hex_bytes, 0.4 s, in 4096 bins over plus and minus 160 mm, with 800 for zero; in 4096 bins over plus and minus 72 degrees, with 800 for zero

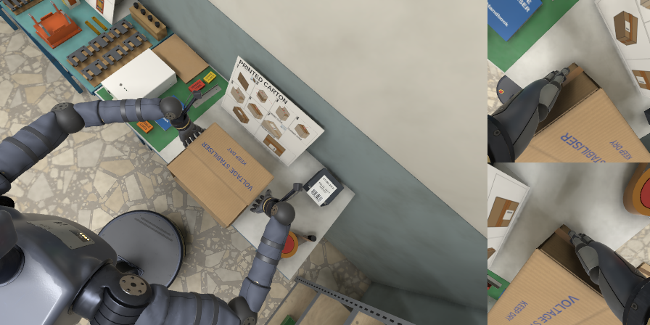R 147 966 189, -64 42 65, 38 90 -22, 28, tips 56 104 75, 26 142 98, 4 152 104, -18 144 98, -40 124 85. L -17 965 342, 70 43 -57, 25 -90 -37, 28, tips 56 -103 74, 27 -143 98, 4 -150 106, -18 -144 98, -40 -123 85. Base. Camera 1969, 12 95 28, 99 -13 0

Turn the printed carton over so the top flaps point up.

6E588C8527FF948550B7180080080080B80D7FF8007D781E8008008008008008006E276B84E7F794CAB0B2D80A7FD8008008008008007F27FF800800800800800800800800800
